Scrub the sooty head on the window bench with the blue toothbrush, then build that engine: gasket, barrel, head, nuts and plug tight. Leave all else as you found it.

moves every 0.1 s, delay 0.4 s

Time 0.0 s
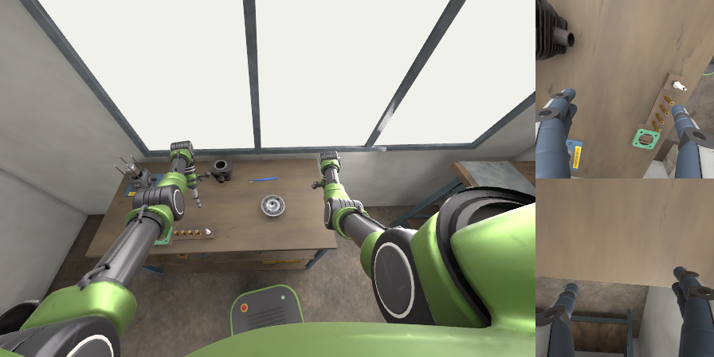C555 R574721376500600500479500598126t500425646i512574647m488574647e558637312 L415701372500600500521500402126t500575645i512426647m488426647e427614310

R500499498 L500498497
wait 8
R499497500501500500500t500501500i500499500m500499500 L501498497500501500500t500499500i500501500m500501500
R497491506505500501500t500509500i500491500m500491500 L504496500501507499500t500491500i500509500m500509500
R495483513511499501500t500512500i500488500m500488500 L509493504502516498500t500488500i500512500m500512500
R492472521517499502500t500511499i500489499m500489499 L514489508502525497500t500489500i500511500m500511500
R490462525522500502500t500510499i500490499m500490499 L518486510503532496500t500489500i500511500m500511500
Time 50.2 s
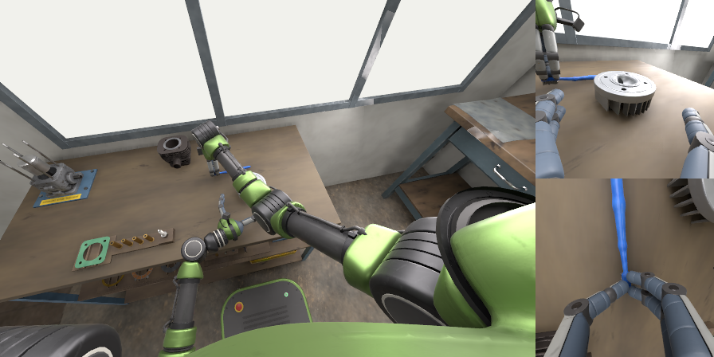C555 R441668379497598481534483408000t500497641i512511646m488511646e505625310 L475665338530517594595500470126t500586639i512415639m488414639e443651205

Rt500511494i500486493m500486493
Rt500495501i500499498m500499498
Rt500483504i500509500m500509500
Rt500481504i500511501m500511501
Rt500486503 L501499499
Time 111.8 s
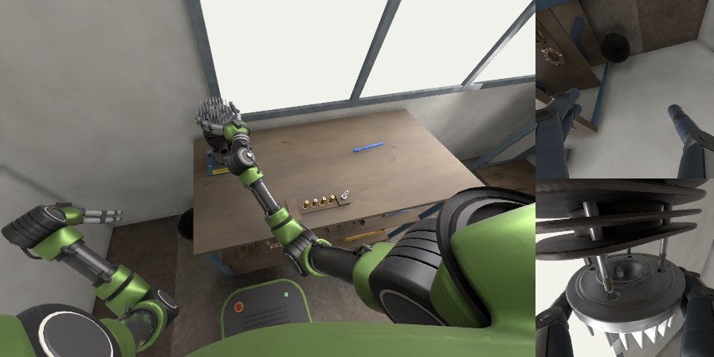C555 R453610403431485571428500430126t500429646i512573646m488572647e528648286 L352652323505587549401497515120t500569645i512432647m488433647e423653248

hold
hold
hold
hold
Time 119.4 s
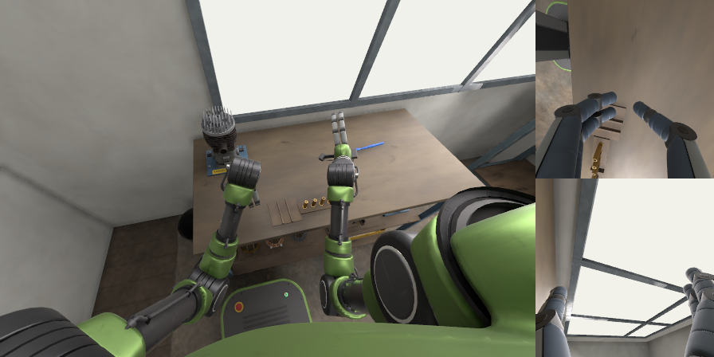C555 R576620394516480597457410489126t500413639i512586640m488585640e551656263 L491654338509599493474509596023t500520646i512481647m488481646e460649265

R565500496498512519500 L567499499505515502500
R557500496499510517500 L559498498505513502500
R546500497499508513500 L547498498504511501500
R527499497499505508500 L529499498
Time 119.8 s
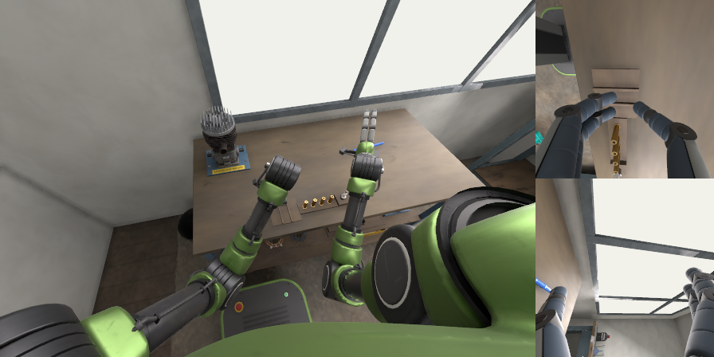C555 R601621393534489593479402497126t500413639i512586640m488585640e555655272 L516654339503600494493506600023t500520646i512481647m488481646e471644268

R512498498 L512499499501503500500
hold
L499499499
hold
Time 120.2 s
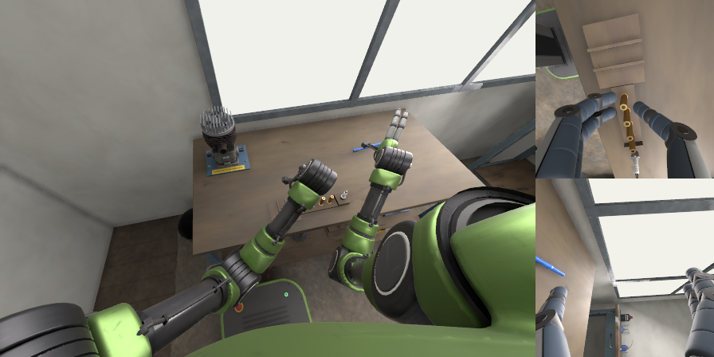C555 R620622392545498589498400499126t500413639i512586640m488585640e561653279 L536654338500600499509501600023t500520646i512481647m488481646e480640269

hold
hold
R498499499
L498499499
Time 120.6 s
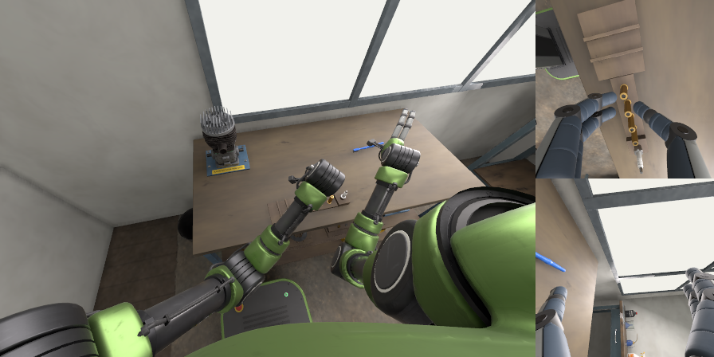C555 R622622392547500588500400500126t500413639i512586640m488585640e562653279 L538654338500600499510501599023t500520646i512481647m488481646e480640270

R497499498
hold
hold
hold
L499504499
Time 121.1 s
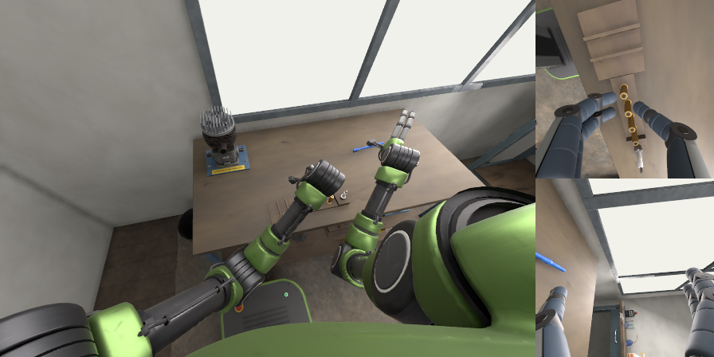C555 R622622392547500588500400500126t500413639i512586640m488585640e562653279 L537654338500600499510501599023t500520646i512481647m488481646e480640269

L498509499
L498514500
L498516500501501500500
L498516500
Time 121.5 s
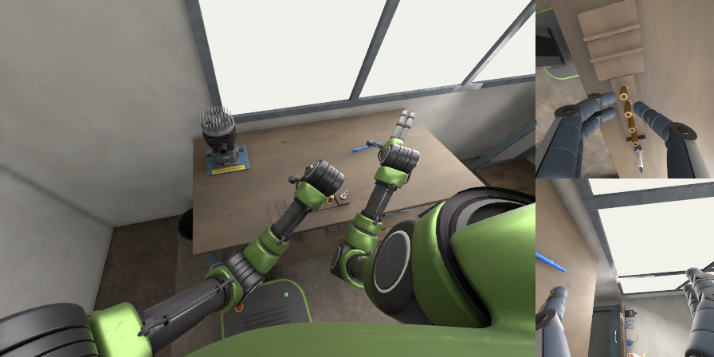C555 R621622392547500588500400500126t500413639i512586640m488585640e561653279 L537655338500600500510500599023t500520646i512481647m488481646e480640269

L498514499
L499510499
L499507499
L499504499
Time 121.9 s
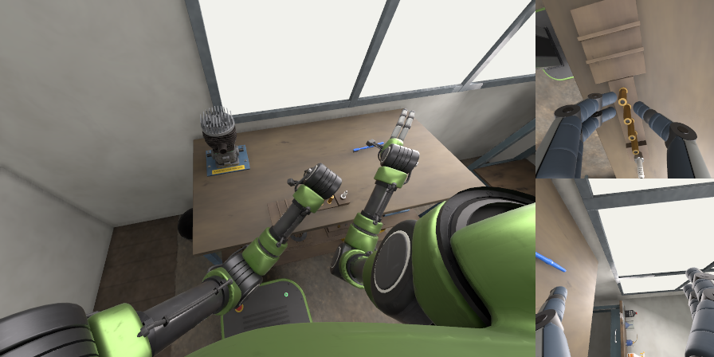C555 R621622392547500588500400500126t500413639i512586640m488585640e561653279 L537660339500600500511500599023t500520646i512481647m488481646e478642268

hold
hold
hold
Lt500495500i500504500m500504500
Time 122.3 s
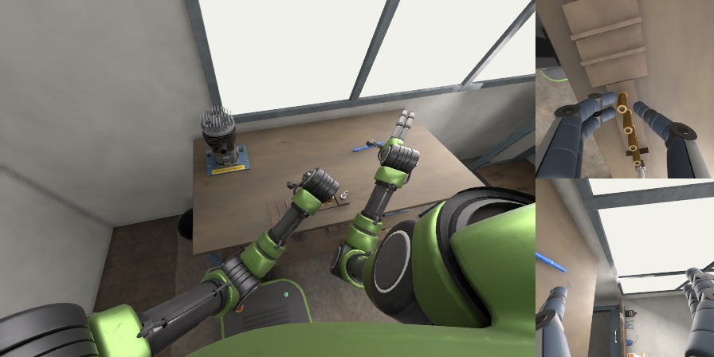C555 R621622392547500588500400500126t500413639i512586640m488585640e562653279 L537663339500600500511500599023t500520646i512481647m488481646e477642267

Li500505500
Lt500495500i500505500m500504500
Lt500495500i500505500m500504500
Lt500495500i500505500m500504500
Lt500495500i500505500m500505500
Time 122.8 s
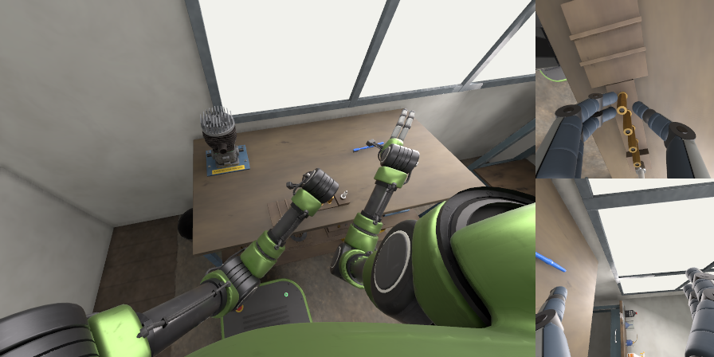C555 R621622392547500588500400500126t500413639i512586640m488585640e562653279 L537663339500600500511500599015t500516646i512484647m488484646e477643267

Lt500494500i500505500m500505500
Lt500500499i500503500m500499500
Lt500496498i500502499m500502499
Lt500493497i500504498m500505498
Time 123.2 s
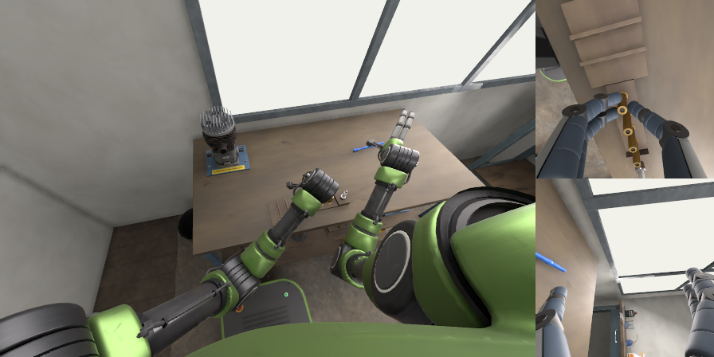C555 R621622392547500588500400500126t500413639i512586640m488585640e562653279 L537663339500600500511500599007t500512646i512489647m488487647e477643267

Lm500506498
Li500505498m500506498
hold
hold
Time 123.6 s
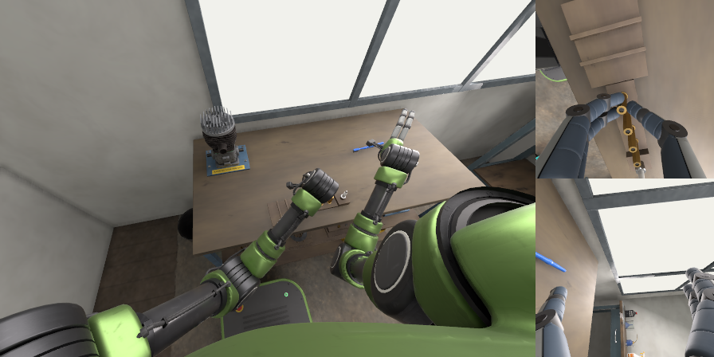C555 R621622392547500588500400500126t500413639i512586640m488585640e562653279 L537663339500600500511500599002t500509645i512491647m488488647e477643267

L500497499
L500493499
L500487499
L499482499
L499481498
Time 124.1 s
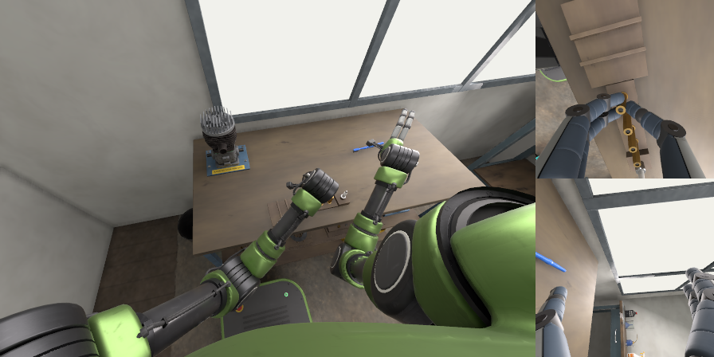C555 R621622392547500588500400500126t500413639i512586640m488585640e562653279 L537663339500600500511500599002t500509645i512491647m488489647e477642267

L499482499
L499488499
hold
hold
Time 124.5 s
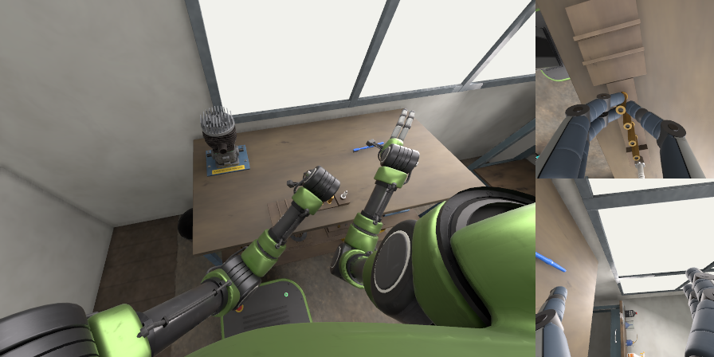C555 R621622392547500588500400500126t500413639i512586640m488585640e561653279 L537658339500600500511500599002t500509645i512491647m488489646e479641268

hold
L499492499
L499484499
L499479499
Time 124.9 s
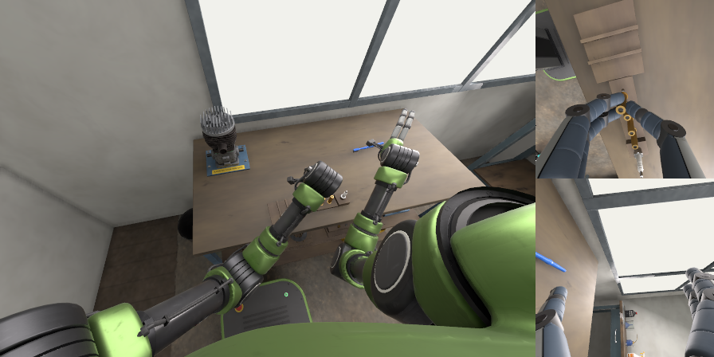C555 R621622392547500588500400500126t500413639i512586640m488585640e561653279 L537655339500600500511500599002t500509645i512491647m488489646e479641269

L500479499
L500485499
hold
hold
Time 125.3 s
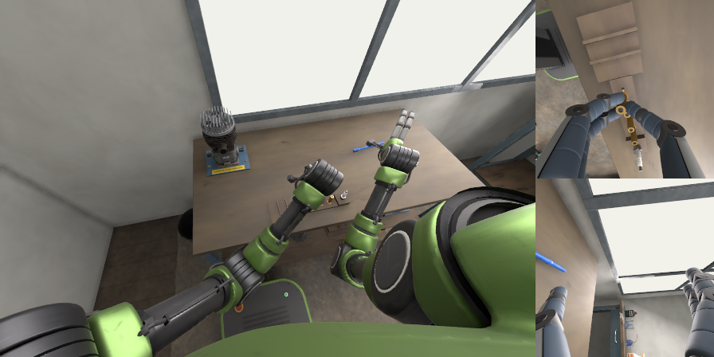C555 R621622392547500588500400500126t500413639i512586640m488585640e561653279 L537651339500600500511500599002t500509645i512491647m488489646e481640270

hold
hold
R500498499 L499498498
R500495499e500496501 L499496498e500496501
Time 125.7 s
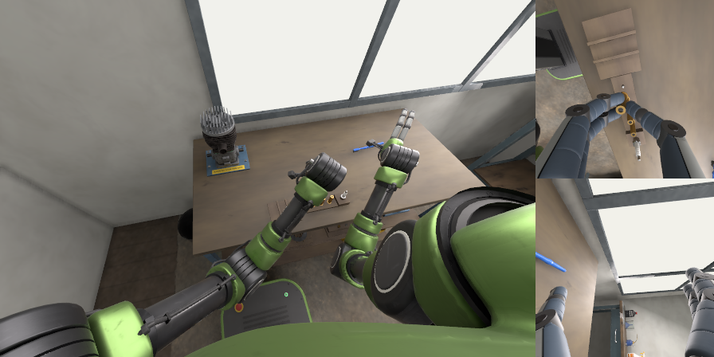C555 R621622392547500588500400500126t500413639i512586640m488585640e561653279 L537647339500600500511500599002t500509645i512491647m488489646e482638271

R499491499e500492501 L499491499e500492501
R499486499e500487500 L500487499e500486501
R499481499e500482500 L500482499e500482501
R499477499e500478501 L500477499e500477501
R499473499e501475501 L499473499e501475501
R499469499e501474503 L499469499e502473502
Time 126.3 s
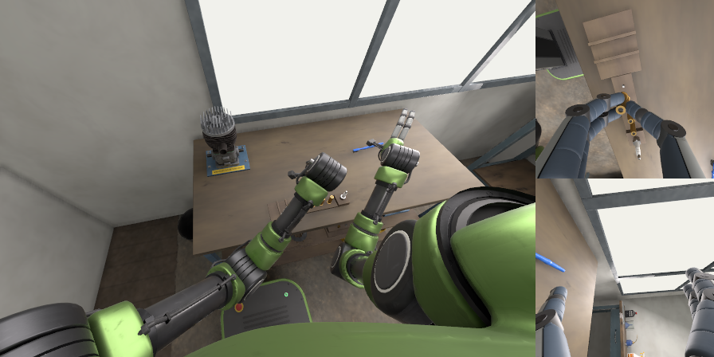C555 R621622392547500588500400500126t500413639i512586640m488585640e562653279 L537647339500600500511500599002t500509645i512491647m488489646e482638271

R499468498e502474504 L499468499e502473502
R499470498e501474503 L499471499e501474502
R500473499e501475501 L499474498e500475501
R500474499e500475501 L499475498e500475500
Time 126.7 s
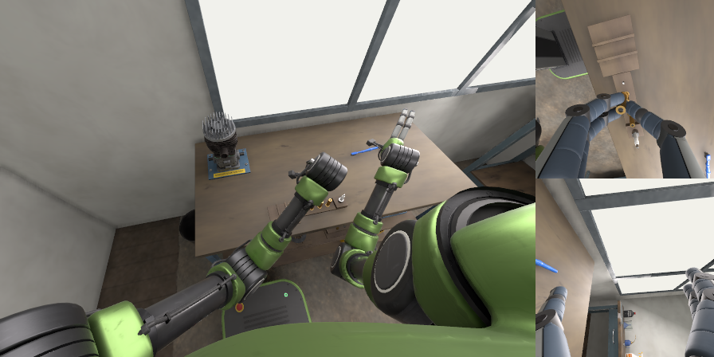C555 R621622392547500588500400500126t500413639i512586640m488585640e562651279 L537647339500600500511500599002t500509645i512491647m488489646e482637271

R499475499e500475500 L499476498e500475500
R499475498e500475500 L499475499e500474501
R499475498e500475500 L499475499e500474501
R499474499e500475501 L499474499e500474501
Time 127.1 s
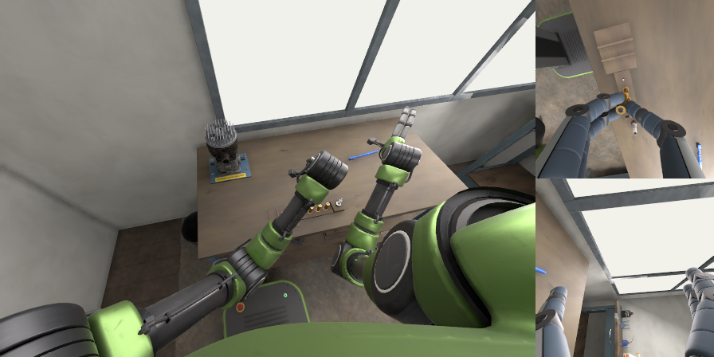C555 R622620392547500588500400500126t500413639i512586640m488585640e562651280 L537646339500600500511500599002t500509645i512491647m488489646e482637272

R499474499e500475501 L500474499e500474501
R499474499e500475501 L500475499e500474501
R499473498e500474501 L499473499e501474501
R499473498e500474501 L499474498e500474501
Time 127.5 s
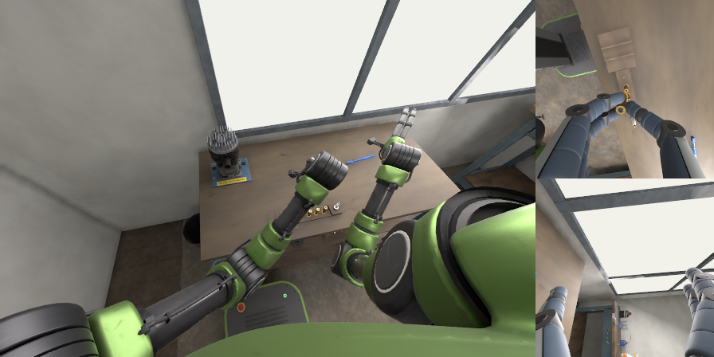C555 R622620392547500588500400500126t500413639i512586640m488585640e562652280 L537646339500600500511500599002t500509645i512491647m488489646e482638272

R499474498e500474500 L499474498e500474500
R499473499e500474501 L499474498e500474501
R499474499e500474501 L499474499e500474501
R499474499e500474501 L499474499e500474501
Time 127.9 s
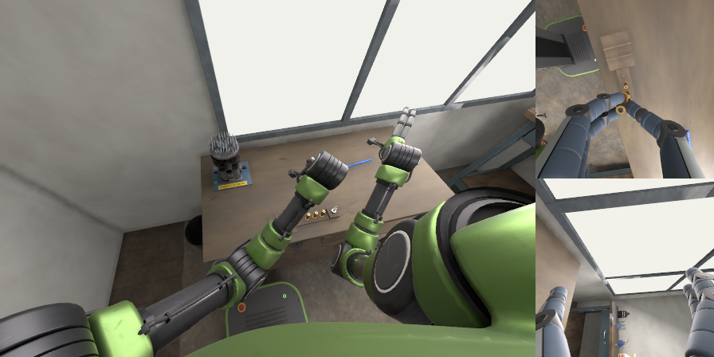C555 R621620392547500588500400500126t500413639i512586640m488585640e562651280 L537646339500600500511500599002t500509645i512491647m488489646e482637272

R499474499e500474501 L499474499e500474501
R499472498e501474501 L499473499e501474501
R499473498e500474501 L499474498e500474501
R499473498e500474501 L499474498e500474501
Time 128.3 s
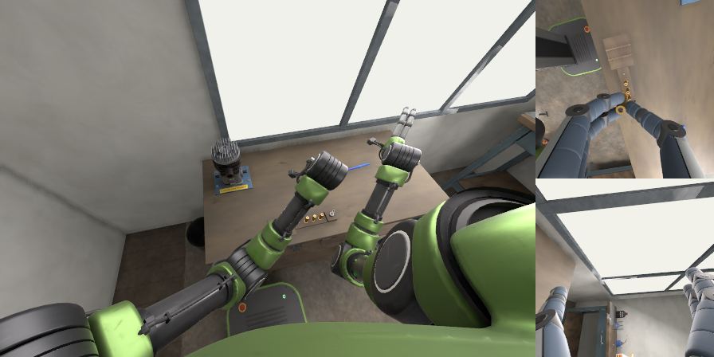C555 R621620392547500588500400500126t500413639i512586640m488585640e562652280 L537646339500600500511500599002t500509645i512491647m488489646e482638271

R499474499e500474500 L499474498e500474501
R499473499e501474501 L499473499e501473501
R499474499e500474501 L500474499t500496498i500506497m500506497e501473501
R499472498e501474501 L499473499e501473501
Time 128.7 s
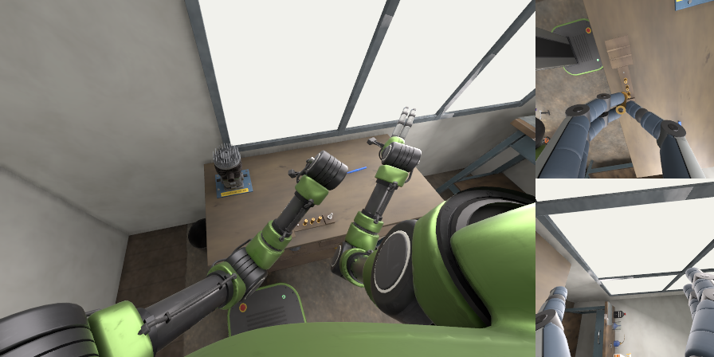C555 R621620392547500588500400500126t500413639i512586640m488585640e562651280 L537646339500600500511500599002t500509645i512491647m488489646e482637271

R499473498e500474501 L499474498e500474501
R499473498e500474501 L499474498e500474501
R499474498e500474501 L499474498e500474501
R499475498e500474500 L499474499e500474501
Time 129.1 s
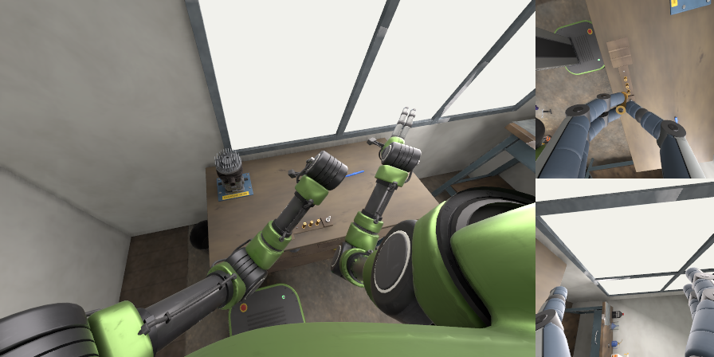C555 R621621392547500588500400500126t500413639i512586640m488585640e562651280 L537646339500600500511500599002t500509645i512491646m488490646e482637271

R499477499e499475499 L499477499e499475500
R499481499e499477498 L499481499e499477499
R499486499e499483499 L499487498e499483499
R499491498e500490500 L499491498e500490500
